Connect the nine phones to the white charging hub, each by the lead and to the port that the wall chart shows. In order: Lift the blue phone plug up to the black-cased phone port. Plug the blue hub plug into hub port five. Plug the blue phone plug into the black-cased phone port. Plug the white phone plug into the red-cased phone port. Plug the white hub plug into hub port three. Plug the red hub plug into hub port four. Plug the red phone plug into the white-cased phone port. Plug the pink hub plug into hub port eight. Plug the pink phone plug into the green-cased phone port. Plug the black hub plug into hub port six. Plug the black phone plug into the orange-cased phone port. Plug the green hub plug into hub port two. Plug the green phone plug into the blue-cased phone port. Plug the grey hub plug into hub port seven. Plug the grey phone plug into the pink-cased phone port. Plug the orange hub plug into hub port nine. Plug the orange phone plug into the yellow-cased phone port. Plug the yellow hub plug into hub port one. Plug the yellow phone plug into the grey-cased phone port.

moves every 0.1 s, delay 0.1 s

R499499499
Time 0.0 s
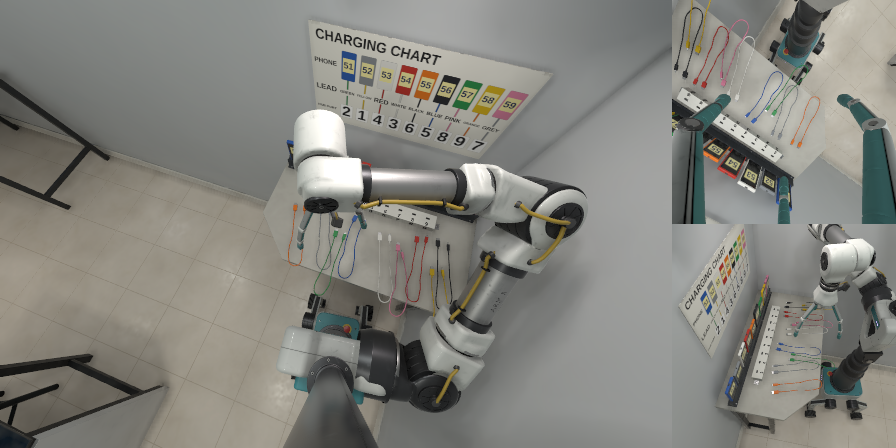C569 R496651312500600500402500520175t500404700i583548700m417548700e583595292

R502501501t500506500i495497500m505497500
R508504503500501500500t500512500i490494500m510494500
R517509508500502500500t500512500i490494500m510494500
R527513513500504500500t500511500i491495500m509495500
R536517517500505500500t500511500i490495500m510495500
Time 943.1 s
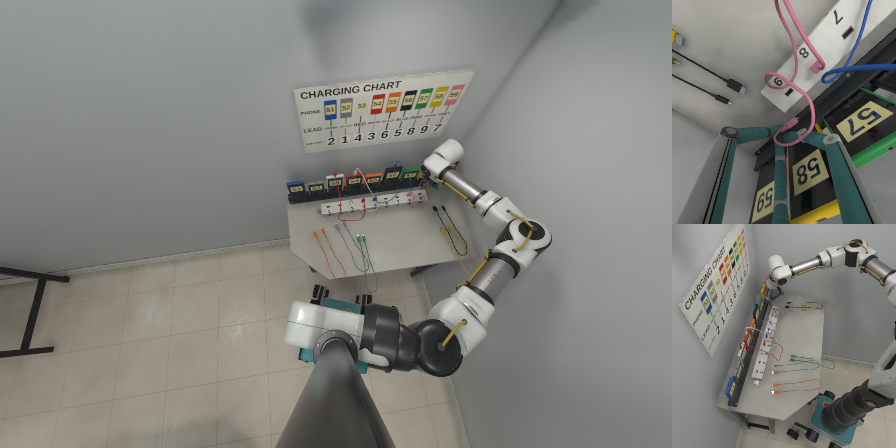C569 R608754398513598516462490592002t500497698i490505695m495495697e624661300

Rt500512495i497487496m519498493
Rt500513495i495486495m521497492
Rt500511496i498488497m519498494
Rt500508498i501490499m516500496
Rt500505499i504491500m513502497
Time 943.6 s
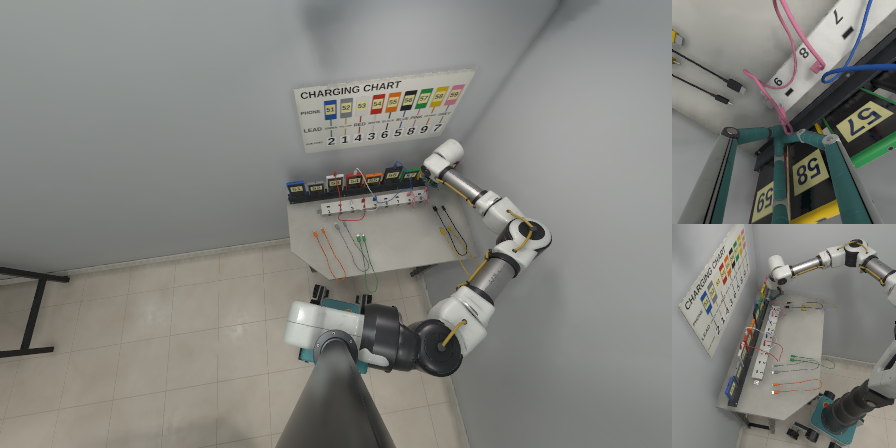C569 R608754398513598516462490592002t500498697i490505695m493494697e624661300

Rt500506498i503491499
Rt500508497i499489497m517500495
Rt500510496i496488496m519498494
Rt500511495i494487495m521497492
Rt500513495i492486494m523496491
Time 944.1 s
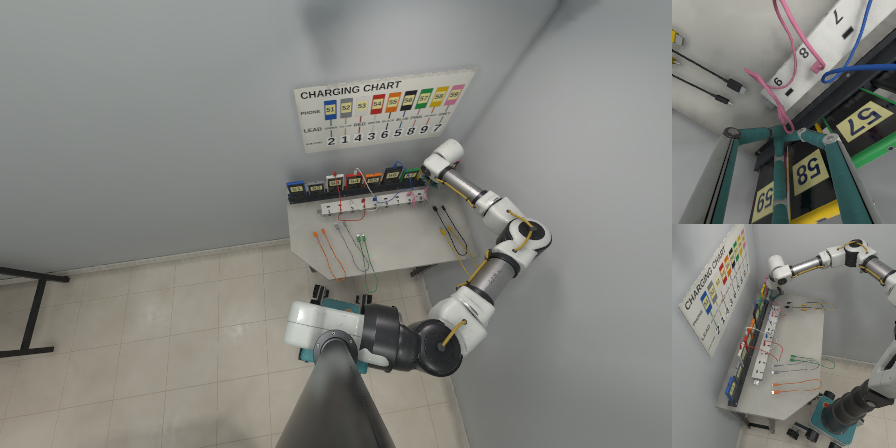C569 R608754398513598516462490592001t500499698i492505696m493495698e624661300

Rt500515494i490485493m525495490
Rt500514494i491485493
Rt500509497i497488497m519499494
Rt500504499i503491500m514502497
R498498498t500503499i505492500m512503498
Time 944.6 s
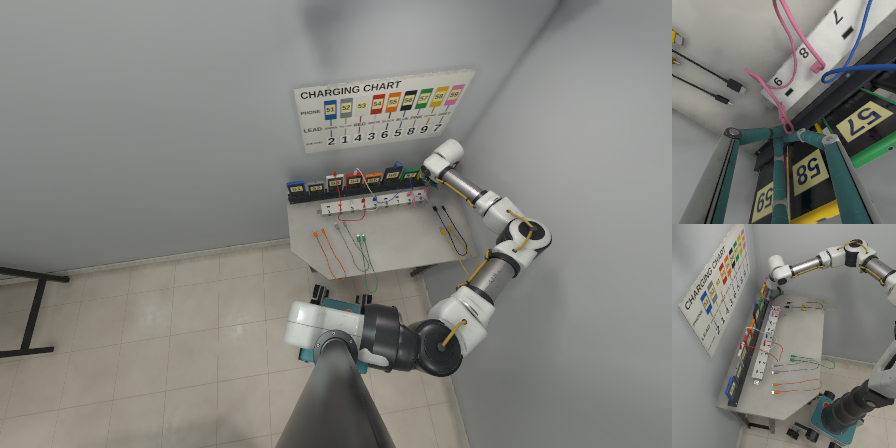C569 R608754398513598516462490592000t500500698i491505696m493494698e624661300

Ri504492500
R497498496
hold
hold
hold
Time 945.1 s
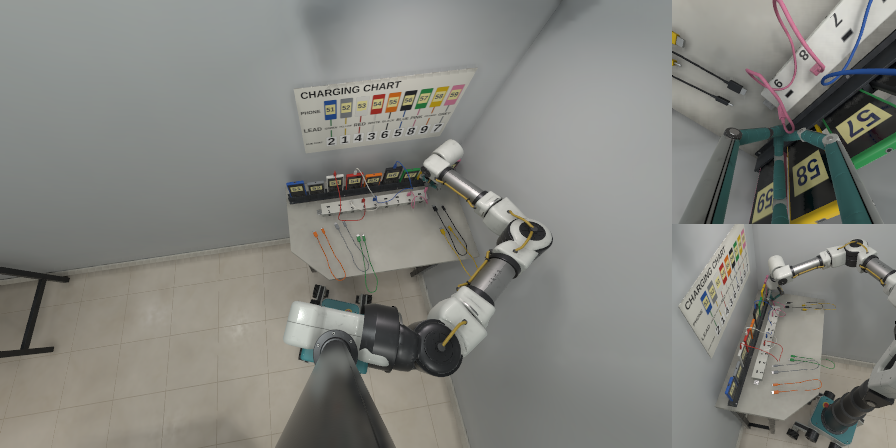C569 R607754397513598516462490592000t500499698i492505696m492495699e624661300

Rt500503499i502495500m510500497
R498499499t500499500i506497501m506502499
Rt500493501i512501503m500506500
R497499498t500488501i517504503m495509501
Ri516503503m495509501
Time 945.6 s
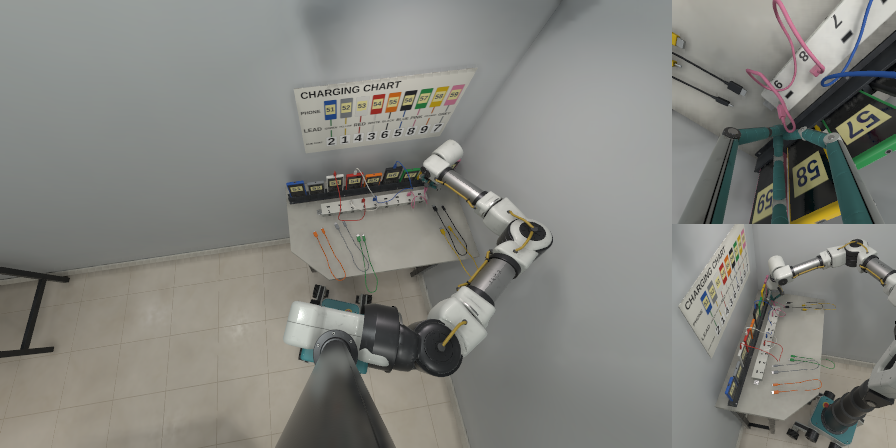C569 R607754397513598516462490592001t500496698i497506697m490495699e624661300

Ri510500501m499508500
hold
hold
hold
R499497497
R499495494
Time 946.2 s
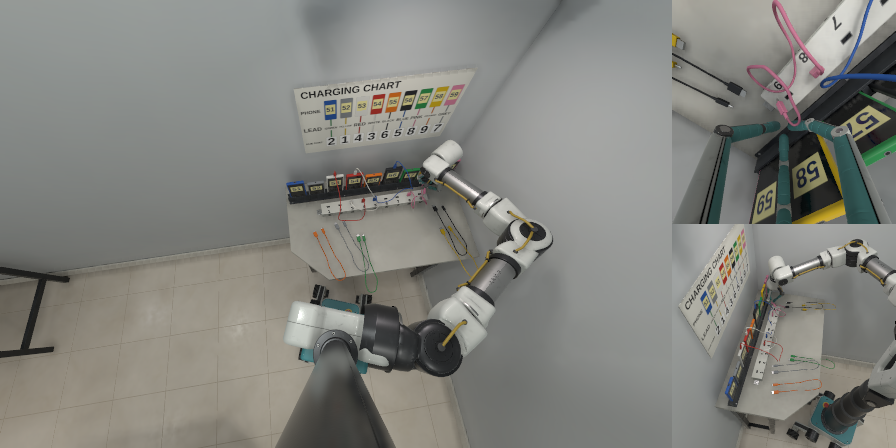C569 R607754397513598516462490592014t500487699i511507699m489506699e624661299

R499493492
R498493491
R498494491
R498494491
R498495491
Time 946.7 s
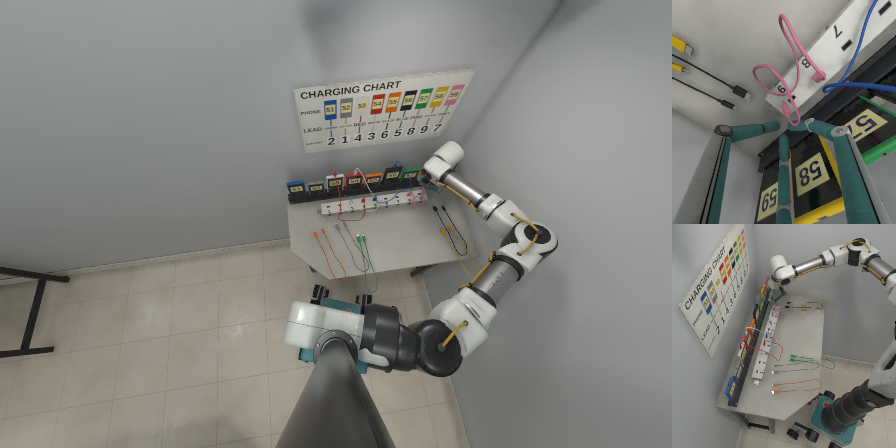C569 R607752394513598516462490592014t500487699i511507699m489506699e626660297

R498495491
R498496491
R499496492
hold
hold
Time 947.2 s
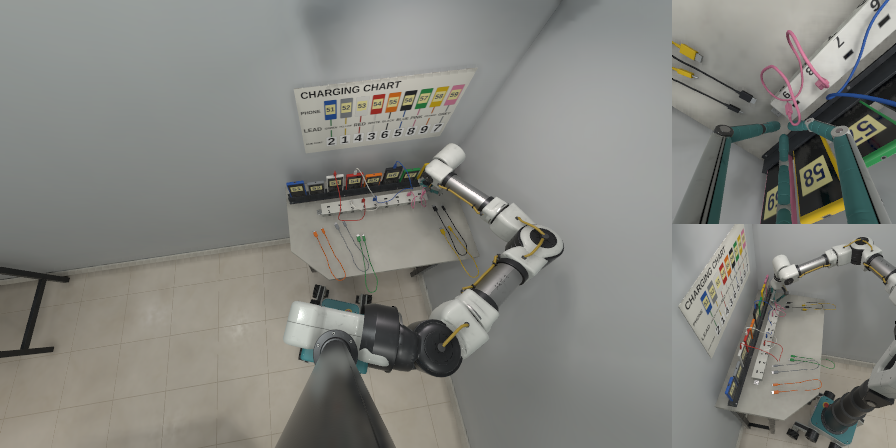C569 R607751391513598516462490592014t500487699i511507699m489506699e628660294

hold
hold
hold
hold
R499497497
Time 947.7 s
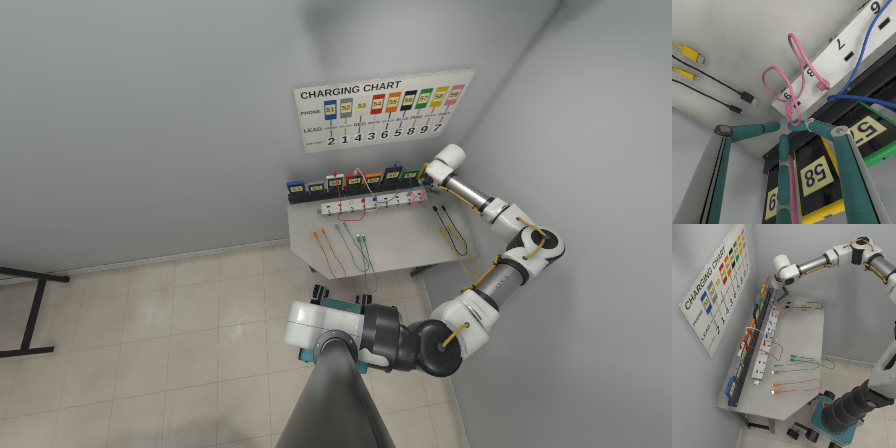C569 R607751390513598516462490592014t500487699i511507699m489506699e629660294

R499496496
R499495494
R500495492
R500496490
R501497487
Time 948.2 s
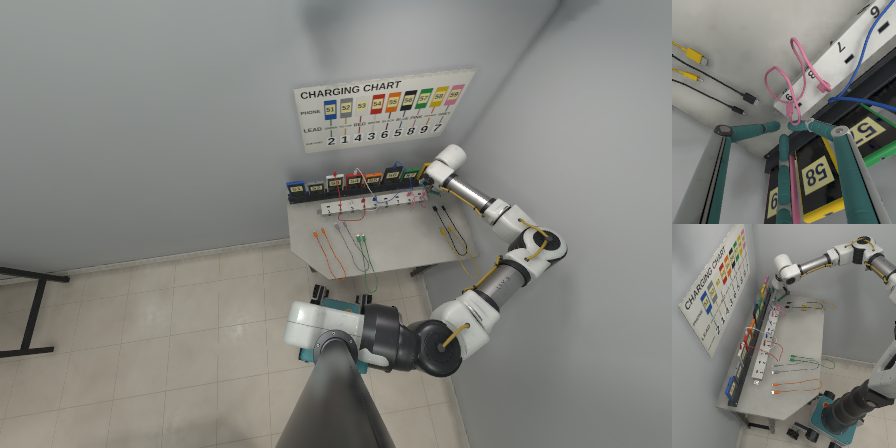C569 R607750388513598516462490592014t500487699i511507699m489506699e630659292

R501498486
R501499485
R501500486
R500501487
R500503490
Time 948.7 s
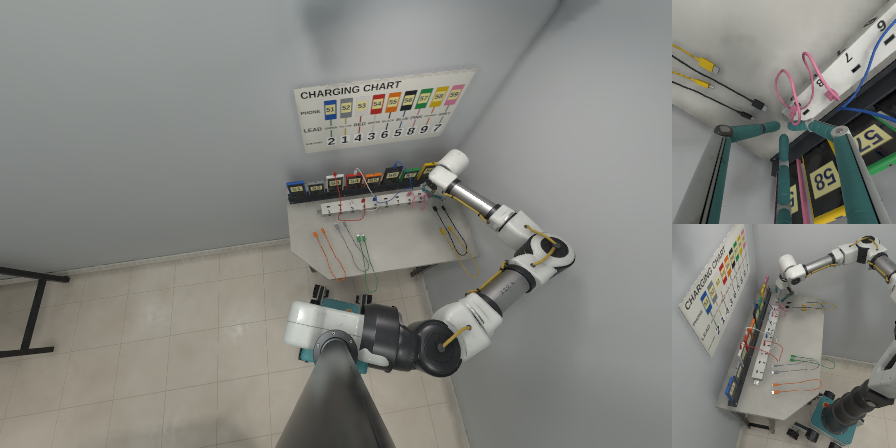C569 R608750384513598516462490592014t500487699i511507699m489506699e633659288

R500505493
R499507496
R499509498
R499510498e499501502
R499510499e499503501
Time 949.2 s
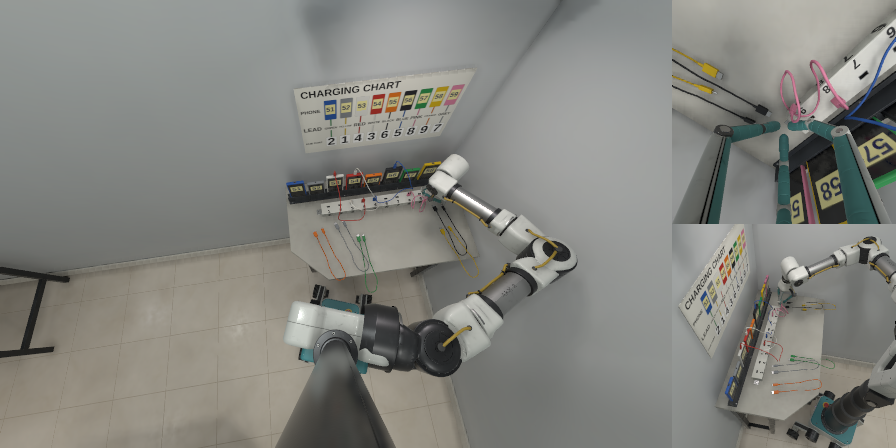C569 R608752381513598516462490592014t500487699i511507699m489506699e634660287

R499509500e499503501
R498509500
R499508499
R499506499
R499503499
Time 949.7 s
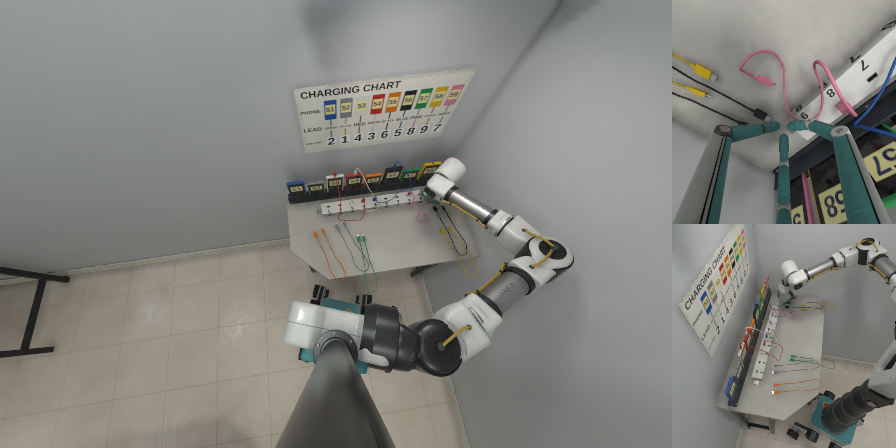C569 R608757381513598516462490592014t500487699i511507699m489506699e633662287

hold
hold
hold
hold
hold
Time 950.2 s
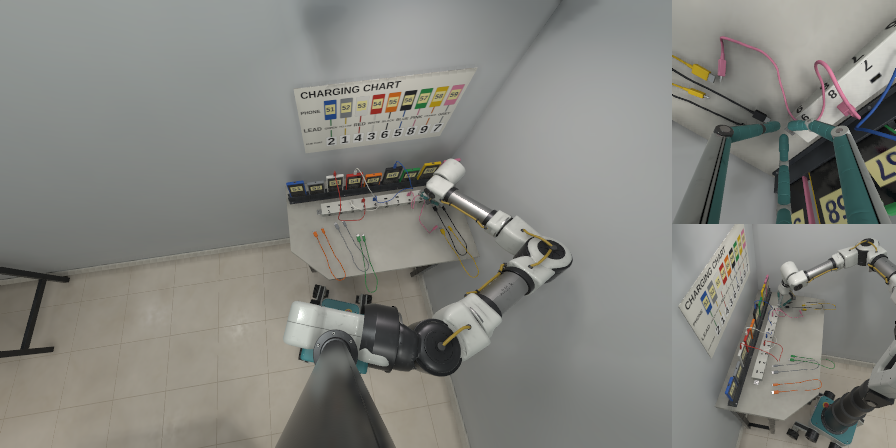C569 R608758381513598516462490592014t500487699i511507699m489506699e633662287

hold
hold
hold
hold
hold
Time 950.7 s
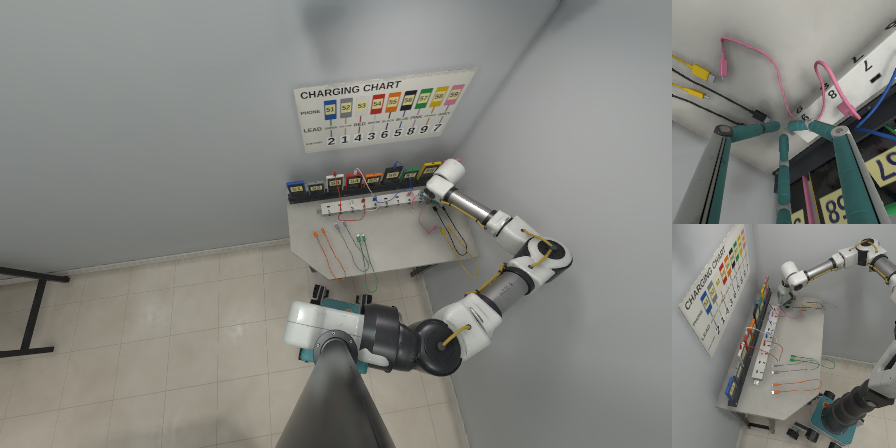C569 R608758381513598516462490592014t500487699i511507699m489506699e633662287

hold
hold
hold
R499494497
R499489494t500499500m499501500
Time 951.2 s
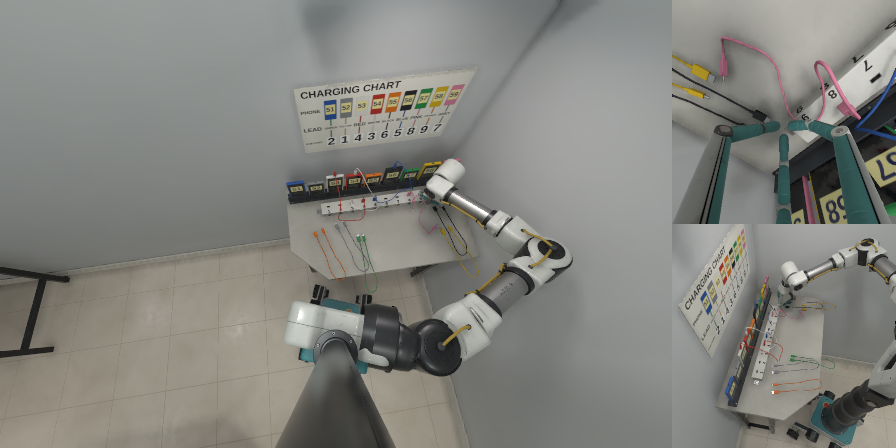C569 R608758381513598516462490592014t500487699i511507699m489506699e633662287

R501485488500501500500
R502484481500503500500
R505489472499506501500
R506496464499509502500
R508503457498512502500
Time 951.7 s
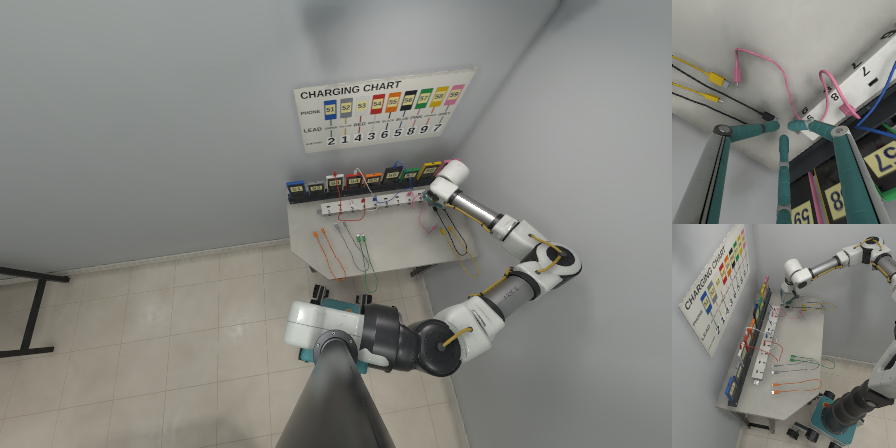C569 R609754375513598516465490593015t500486699i511507699m488507699e636660282

R508506453498513502500e514500468
R508507453498514502500e513500467
R507507456498513501500e512500467
R506506465498510501500e509502473
R504504476499507501500e506500481
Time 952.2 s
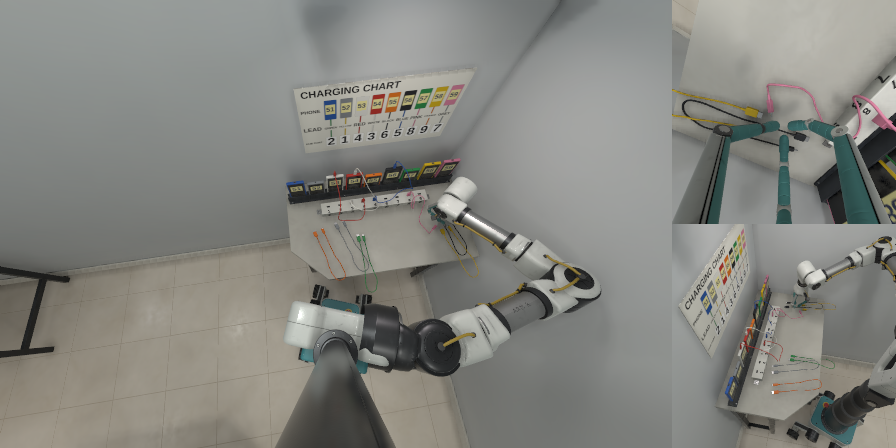C569 R613756356513599511483491598015t500486699i511507699m488507699e642661268

R501502487
hold
hold
hold
R498506499503494496500i501501500
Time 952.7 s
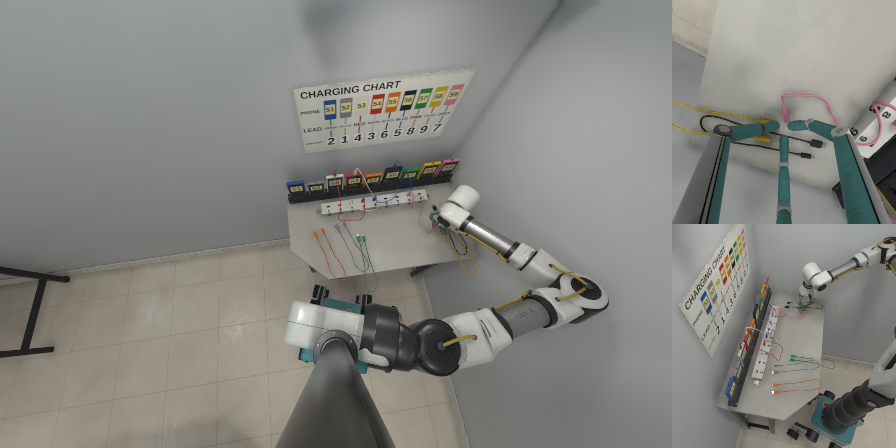C569 R614758350512599510489492599015t500486699i511507699m488507699e643660264

R496514499506489492500
R495521498508485490500
R495521498508486491500
R496518498505491494500
R497514498
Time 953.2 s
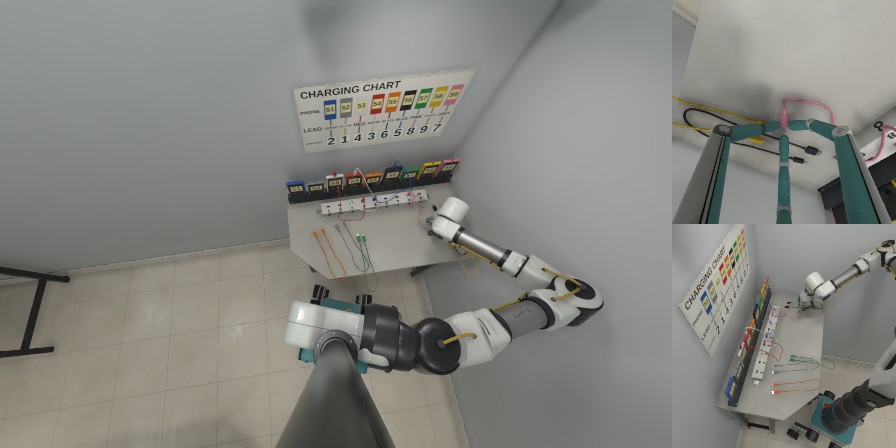C569 R613765351521596521471485595016t500486699i512507700m488507699e643665262

R498509500501499499500
R498507500
R499504499
hold
Rt500499500
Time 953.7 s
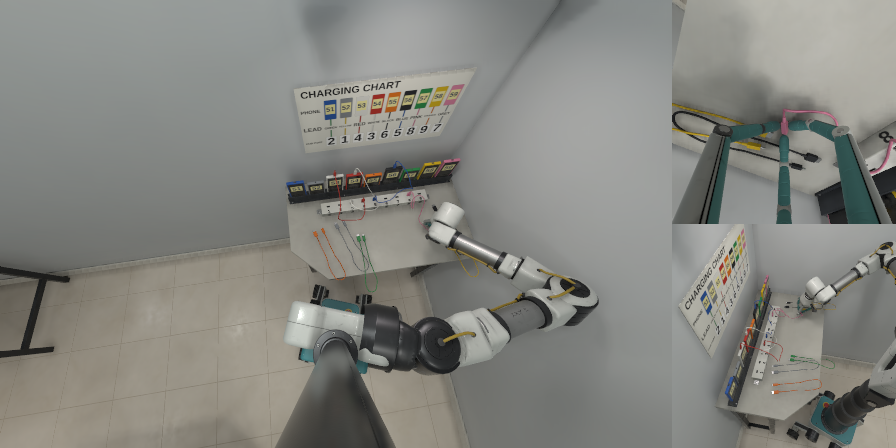C569 R613768351522595522470485594016t500486699i512508699m487508699e643666263

R499501499i501500500
Rt500504500i497497500m504497500
hold
Rm500499500
Ri498498499m503497498
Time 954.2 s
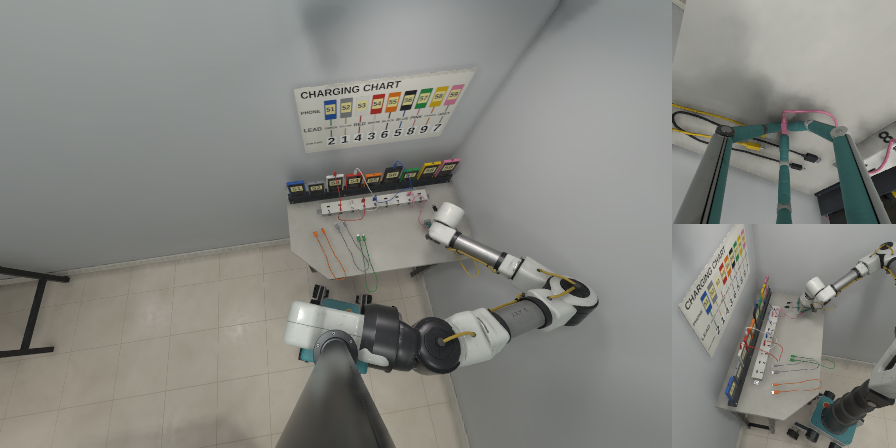C569 R613768351522595522470485594012t500489699i510506699m489507700e643666263

Rt500505498i493495497m509494496
Rt500507497i490494496m512494496
Rm510495497
hold
R499498498i491494496m508495497
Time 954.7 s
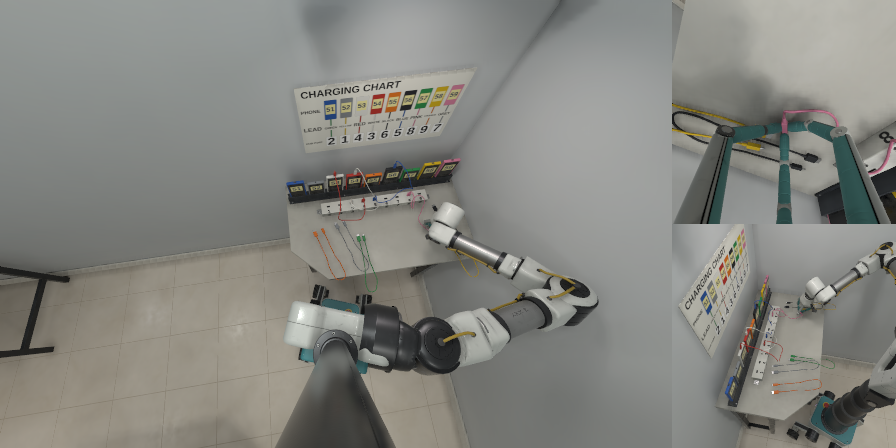C569 R613768351522595522470485594008t500491698i509506699m491506699e643666263

R499494498
R499487499
R499478499t500504499i492494497m502498500
R499476500t500502499i494494497m501500500
R499483499
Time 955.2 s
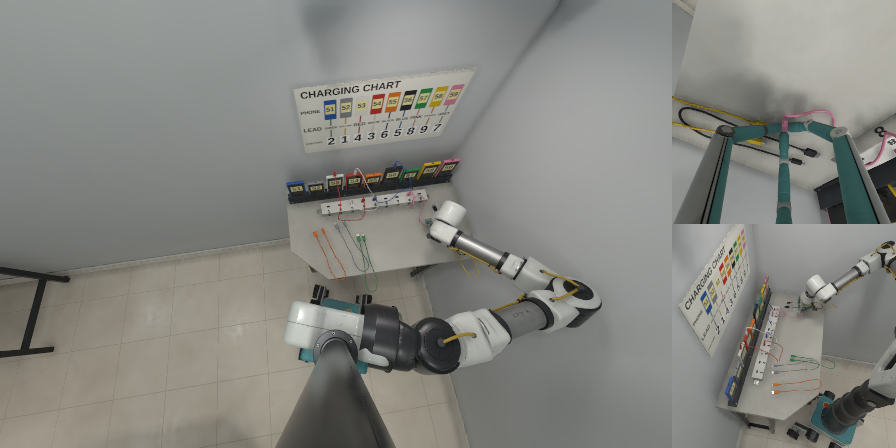C569 R613764351521595522470485594006t500491698i509506699m493504698e644665262

R499492499t500503499i495494498
Rm501501500
hold
hold
R499495502501493500500
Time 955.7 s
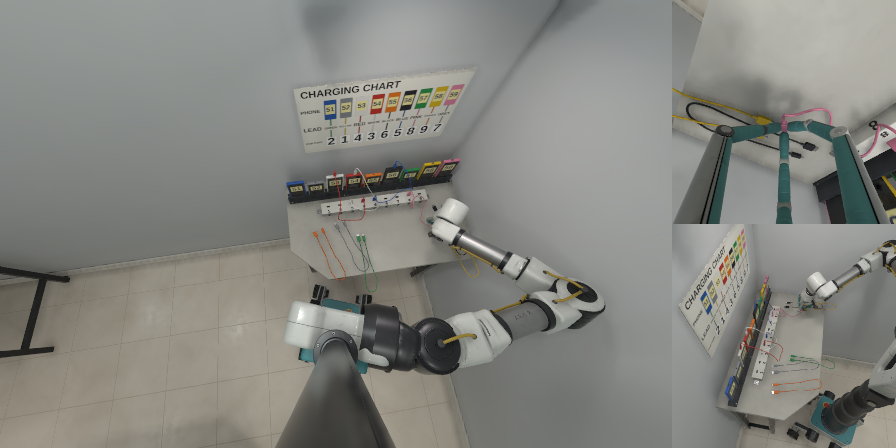C569 R613761351521595522470485594007t500490698i509506699m493504698e644664261

R499492505501486499500i495494497m500501500
R500488509502477499500m499501500
R501486511503472499500e504491485
R501488513504468500500
R501491515504466500500
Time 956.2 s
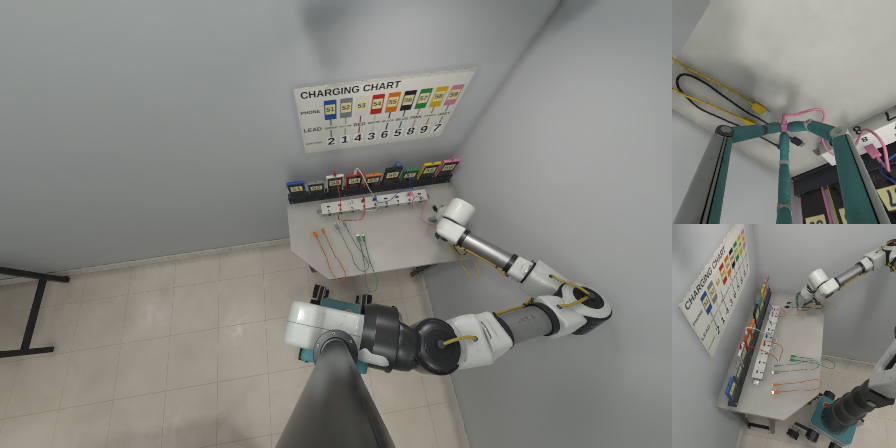C569 R613757355514594531442483580007t500490698i509505699m492505698e645661257

R501495516505466501500
R501496517506466501500
R501497515507467501500
R500497515507468500500
R500497515508468500500
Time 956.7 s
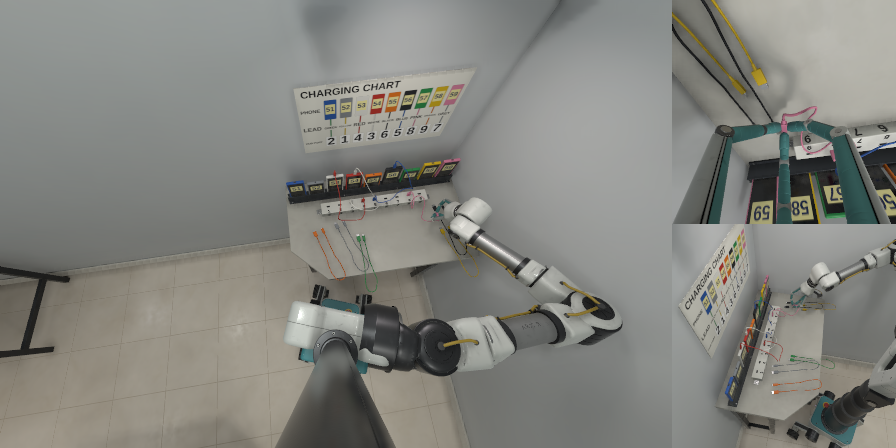C569 R612756363494591540411477540007t500490698i509505699m492505698e646660252

R500497517510469500500
R499499520510471501500e499497506
R497501522510474501500e498497513
R495503526509478502500
R493505528509481503500
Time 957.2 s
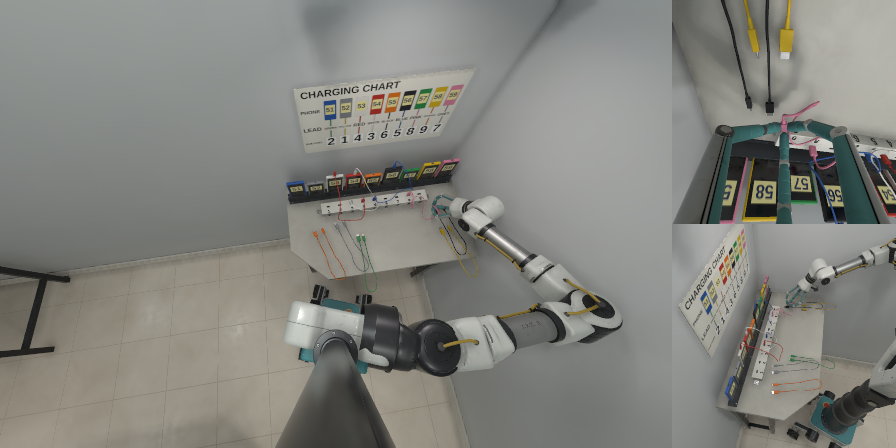C569 R611756373475585546404473497007t500490698i509505699m492505698e645659255

R494504526508485504500
R494503520506489503500
R496500512504493502500
R497499505
hold
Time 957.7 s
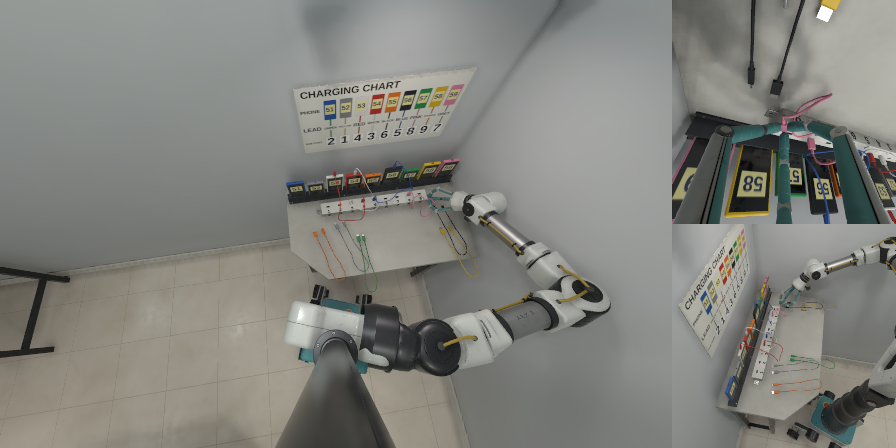C569 R608757381464580548407470480007t500490698i509505699m492505698e644661262

hold
hold
R497501499t500502500i497496499m499499501
R496504500
R496506501501500500500t500503499
R496506502i496497498m503499499
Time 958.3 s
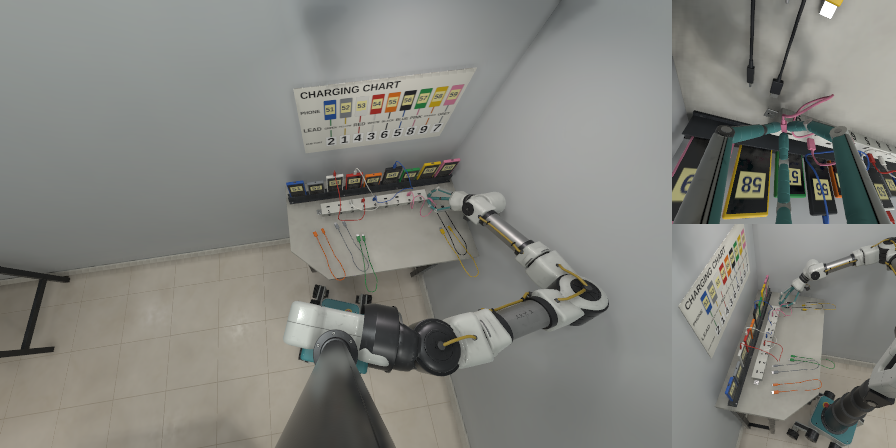C569 R608758381463580548407470480008t500489699i510505699m491504699e643661263

R497505501503501501500
R498503499504501502500i496496498m501500499
R499503498505501503500
R500503497505500504500
R499503498505500504500
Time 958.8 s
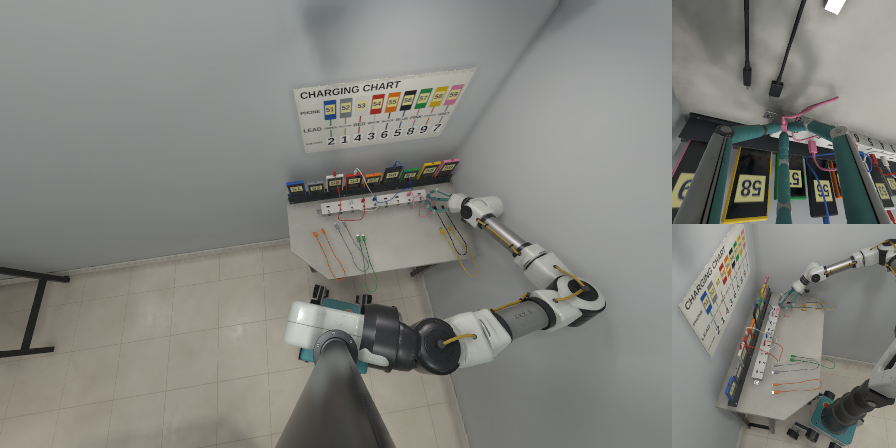C569 R607761382462576552408468479007t500490699i509506699m492504698e643663262

R499503498504500503500
R499502498503500502500
hold
hold
Ri497496498m500498500
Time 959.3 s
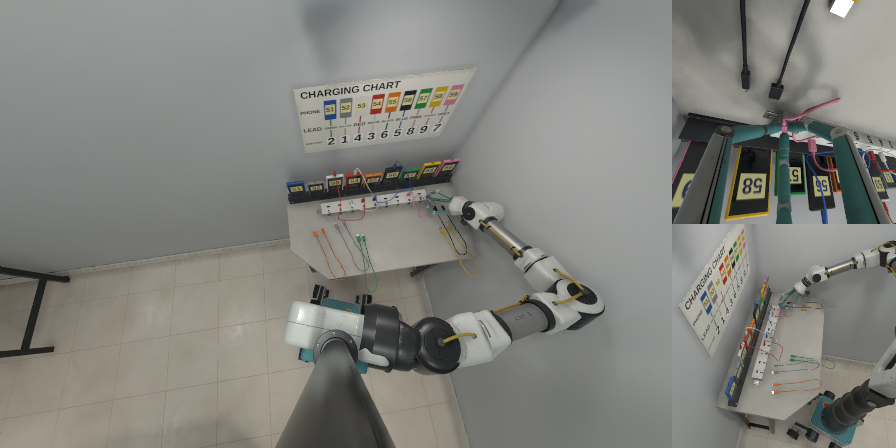C569 R608761382459572556409465477007t500490698i509506699m492505698e644665261

hold
hold
R498501498501500501500t500501500i499498500m500499500
R499503497503500502500t500501500i500500501m501500500
R500503496504500503500t500501500
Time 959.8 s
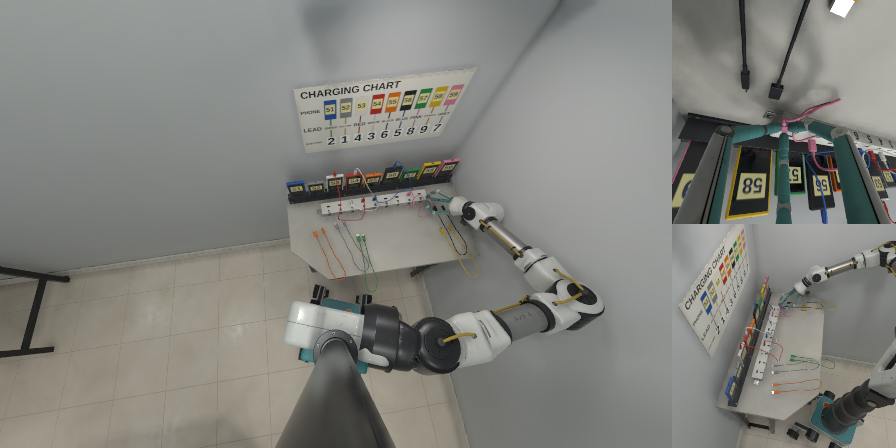C569 R608761382458571557409465477008t500490698i509507699m491505698e644665260

R500503496504500503500t500501500i500499500m501500500
R499502496
hold
Rm502498499
Ri499498499m503498499
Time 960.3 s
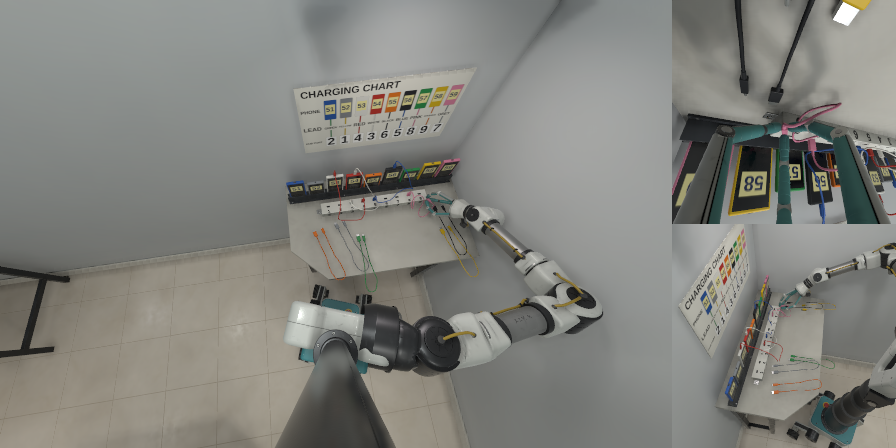C569 R608762382456567560410463475010t500490699i509507699m489507699e644667258

Rt500501499
Rm504497499
hold
Rm505497498
R499502498502499501500m505497498
R499503498504499503500i499498499m506497498
Rm506497498
Ri499497499m506496498
R498502498500500500500
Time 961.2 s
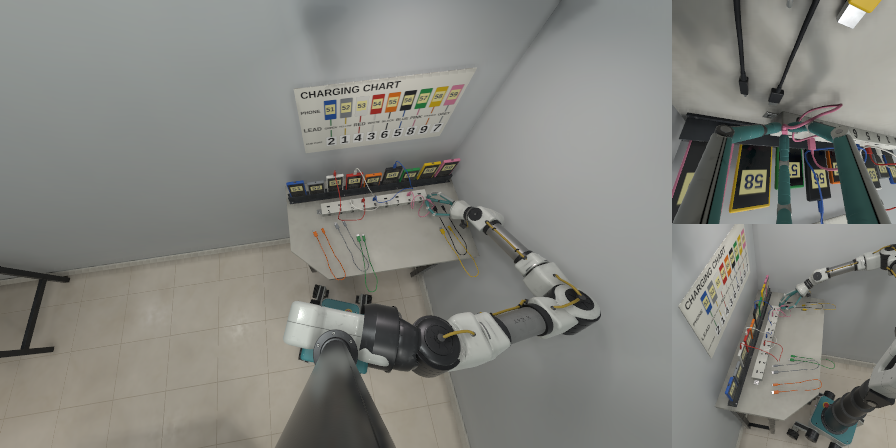C569 R608762382454563562412462473010t500490698i509507698m490506698e644669258

Rt500502500m507495498
hold
hold
hold
Rt500500501i500498500m503497499
Rt500504499i495496498m506496498
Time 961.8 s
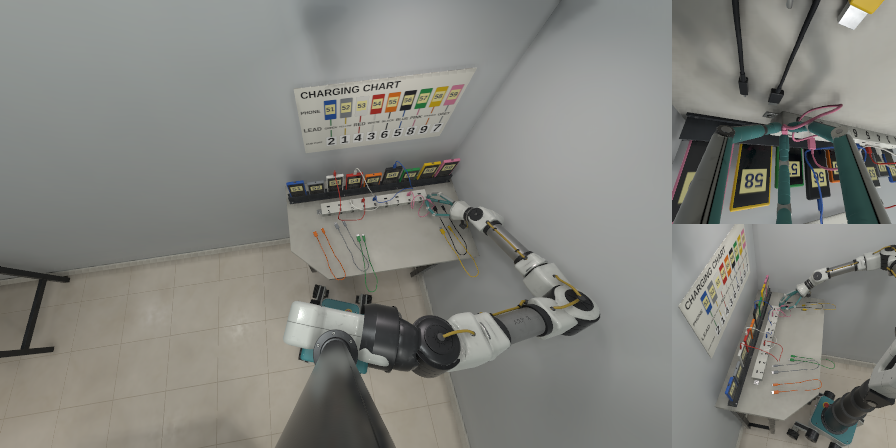C569 R608762382454563562412462473009t500490699i509507698m490506699e644669257

Rt500505498i494495498m508495498
Rm508495497
hold
R498501498
hold
R498500498
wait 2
R498498498
R498495498
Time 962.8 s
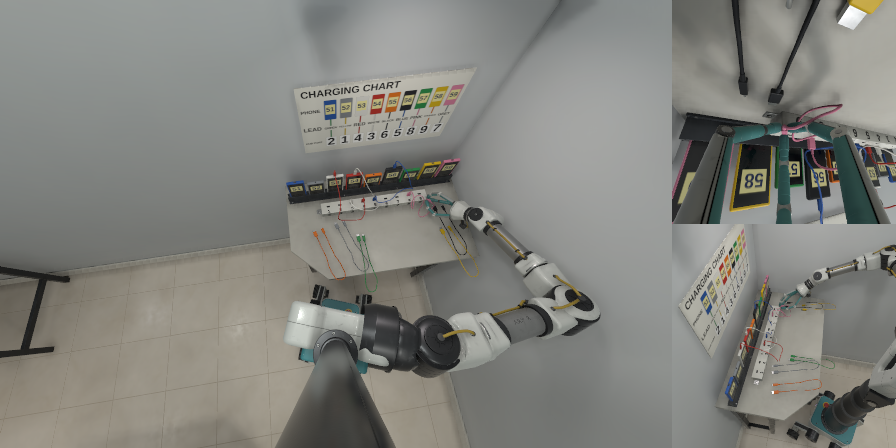C569 R608762382453563562412462473008t500490698i508507698m490506698e644669257

R497490498497501498500
R495485497494502496500e502482502
R492480496488503492500
R490478494483505488500t500503499i496497498m503498499
R488478494479506486500
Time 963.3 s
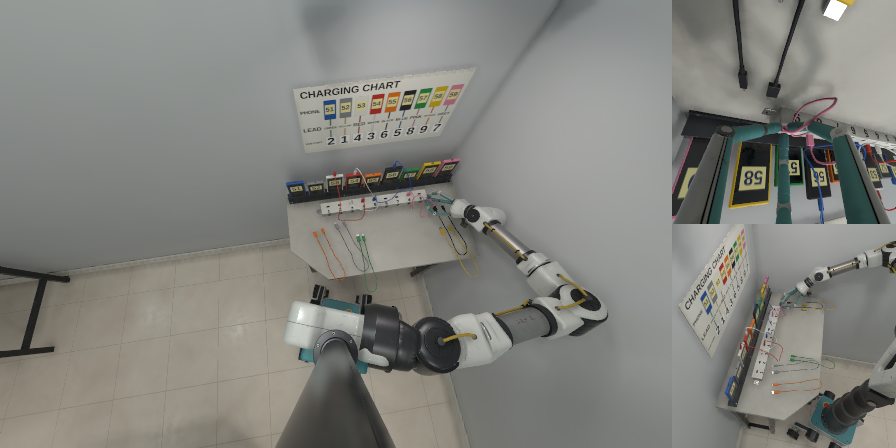C569 R607759380457569559410463477007t500490698i509506699m492504698e644663257

R487480494478507485500
R487484495477508486500i496497499
R487487495478508486500
R487489495480507488500t500504499m504498499
R488490496483506489500t500505499i494496498m505497499
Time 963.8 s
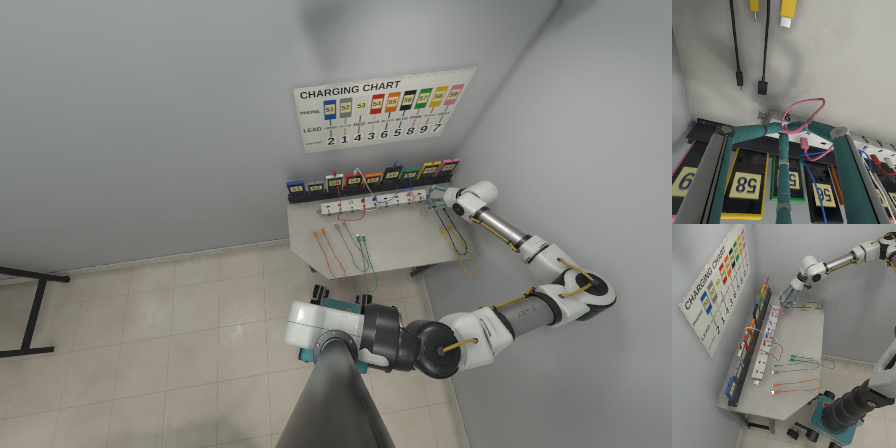C569 R604753377478591536402478496007t500490699i509506699m492504698e642655267

R492493497488504493500t500503499i496497498m503498499
R495496498t500504499
Rm504498499
Ri496496499
hold
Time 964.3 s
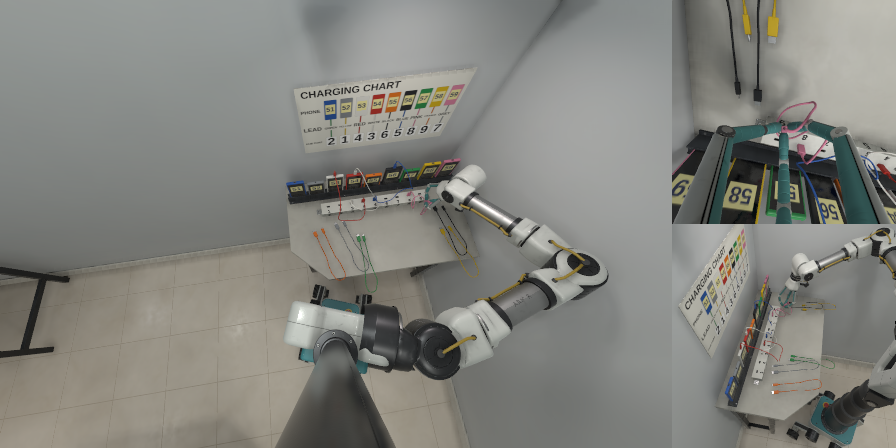C569 R602751374489597521401488504007t500490699i509506699m492504698e639651276

hold
R496493503500502499500
R494487508499505499500
R490477516499509499500m503498499
R487470522498513499500e488485522
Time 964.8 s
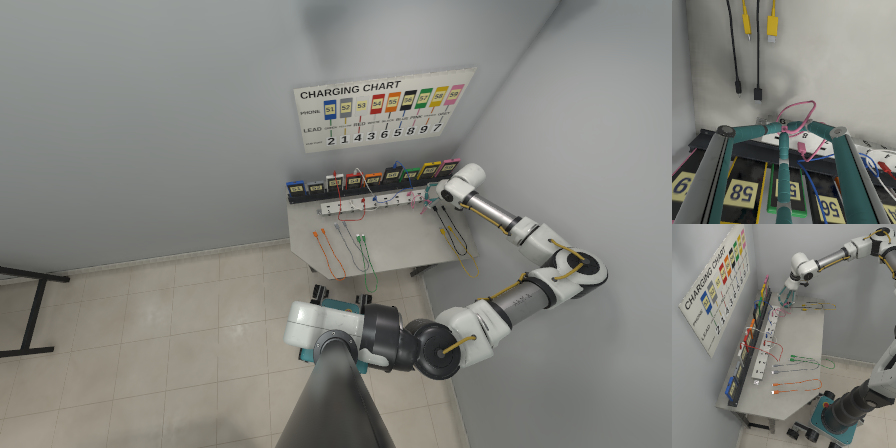C569 R601749376490597521401489506007t500490699i509506699m492504699e638651278

R483466528498515499500i496497498
R480466532497516499500
R475473536497515499500
R472482538497512499500
R472490534497508499500
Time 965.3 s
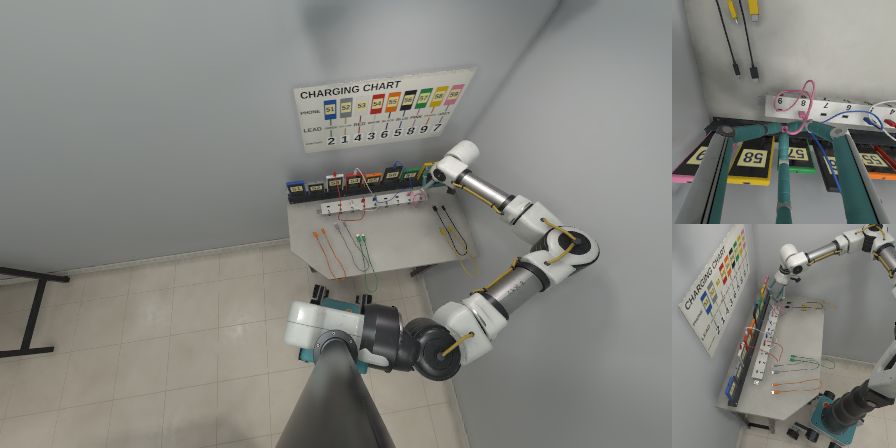C569 R595737388495598519404490527007t500490699i509506699m492504699e631644290

R475497527498505499500
R481499518
R486501511
hold
R496499502501500500500
